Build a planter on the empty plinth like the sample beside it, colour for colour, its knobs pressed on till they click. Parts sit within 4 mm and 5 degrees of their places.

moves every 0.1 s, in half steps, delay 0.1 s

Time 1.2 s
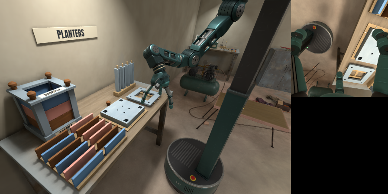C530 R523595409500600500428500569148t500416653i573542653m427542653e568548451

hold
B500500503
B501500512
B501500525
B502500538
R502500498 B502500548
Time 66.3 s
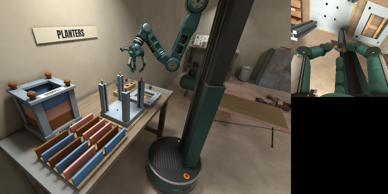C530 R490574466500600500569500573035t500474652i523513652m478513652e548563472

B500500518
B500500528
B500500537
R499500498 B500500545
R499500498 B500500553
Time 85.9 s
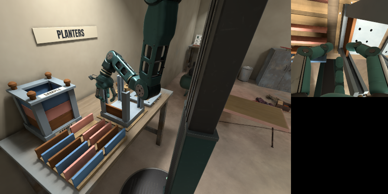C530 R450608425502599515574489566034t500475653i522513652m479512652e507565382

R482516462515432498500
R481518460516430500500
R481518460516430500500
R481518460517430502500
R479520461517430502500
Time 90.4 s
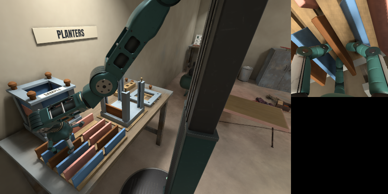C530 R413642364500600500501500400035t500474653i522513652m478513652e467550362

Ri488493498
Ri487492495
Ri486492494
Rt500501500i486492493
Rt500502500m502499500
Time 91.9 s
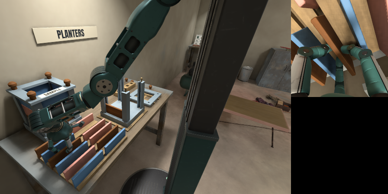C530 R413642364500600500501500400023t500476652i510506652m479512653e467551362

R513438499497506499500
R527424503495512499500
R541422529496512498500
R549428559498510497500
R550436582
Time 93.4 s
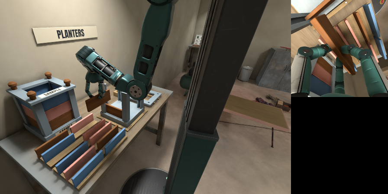C530 R443596419502600497496497400023t500476652i510506652m479512654e498564382

R539452602503494501500
R538454603502494499500
R533456604502496499500
R526458603502496499500
R517464599
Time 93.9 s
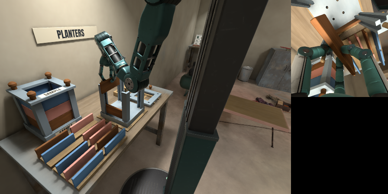C530 R453583447502600498501498400023t500476652i510506652m479512654e493561393

R500478583504500502500
R482490564505502504500
R471496541
R468498521
R479500508
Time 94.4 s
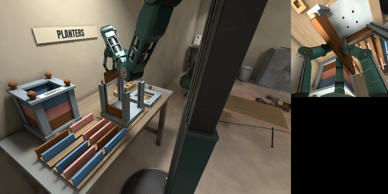C530 R452578468500600499502499400023t500476652i510506652m479512654e487555407

hold
hold
hold
hold
hold
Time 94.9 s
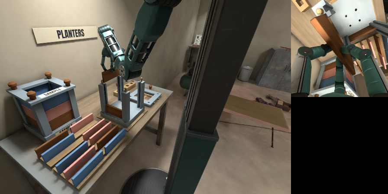C530 R449578469500600500502500400023t500476652i510506652m479512654e486554408

R501500502498502504500
R502500503494502506500
R501504502496500505500
R500510500
R502512499
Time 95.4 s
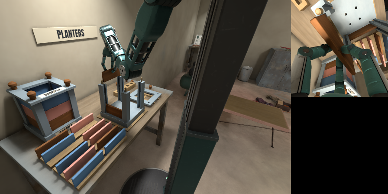C530 R449579469497600497501497400023t500476652i510506652m479512654e486554409

R500510500
R500510500
R500508500
hold
hold
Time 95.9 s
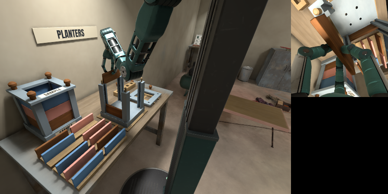C530 R449582469497600497501497400023t500476652i510506652m479512654e487555408

hold
R499520498
R501544497
R502564499
R502576499
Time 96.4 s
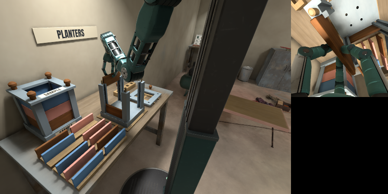C530 R449588469497600497501497400023t500476652i510506652m479512654e489556406

R502584499
R500586500
R500588500
R500588500
R500586500
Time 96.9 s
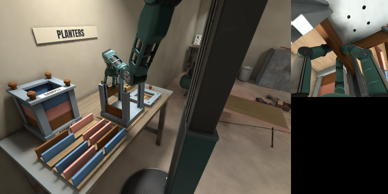C530 R449612469497600497501497400023t500476652i510506652m479512654e492558402

R500580500
R500566500
R500550500
R500534500
R500522500
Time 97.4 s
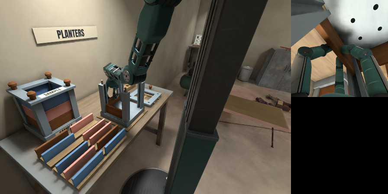C530 R449631469497600497501497400023t500476652i510506652m479512654e491558403

hold
R502502499
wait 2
Rt500500501i490494495m500500499
Rt500500501i497498499
R497502502t500499500i501500500m499500500
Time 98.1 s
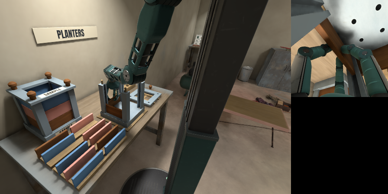C530 R450633469497600498501498400024t500476653i510506652m479512653e491558403

R491498505t500499499i501501500
R492482502t500498499i501501499m498501500
R497460502t500497499i501501499m498501500
R498434501t500498500i501501499m498501500
R500414500t500500501
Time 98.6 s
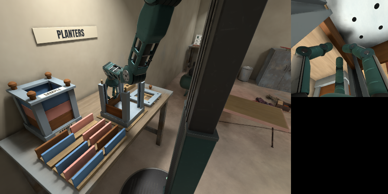C530 R448627470497600498501498400030t500473652i514508652m477513653e491558403

R497402499t500502500i506503500
R493394500497500499500t500502500i508504500m501499499
R481390491496494498500
R466392478498488497500
R455400459498482497500
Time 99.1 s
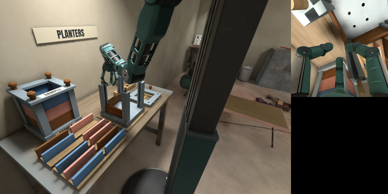C530 R446598468498600497504497400034t500475652i521512652m477513653e490557404

R449410442497478495500
R447432422497474495500
R449458405498472497500
R451492397500472500500
R454520395499472503500
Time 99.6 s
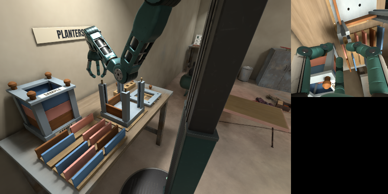C530 R432580448502600496527496404034t500475652i522512652m478513652e481555401

R457538395498472504500
R459548399499474505500
R460554401499474505500
R459558403499474505500
R459560406498476508500
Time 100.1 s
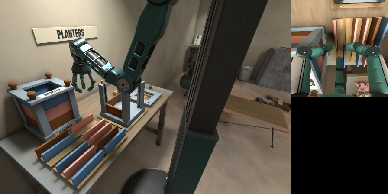C530 R420592420499600496551497414034t500475652i522512652m478513652e486560387

R459562406498476508500
R455562408497474506500
R450562411497472506500
R445562414497472506500
R441564419497472506500
